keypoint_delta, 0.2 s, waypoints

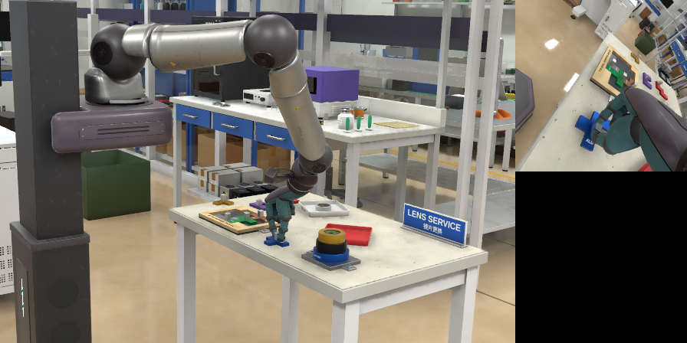R 59 520 1676, 0 100 0, -56 0 83, 1, tips 15 34 124, 16 57 126, 6 44 72, -10 40 64, -21 39 58. Base. Camera 544, 0 22 98, 100 -2 0

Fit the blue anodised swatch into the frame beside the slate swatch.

R500495500497499504502499497t501508498i501492498m500500497r500500497l501500499 B500500500
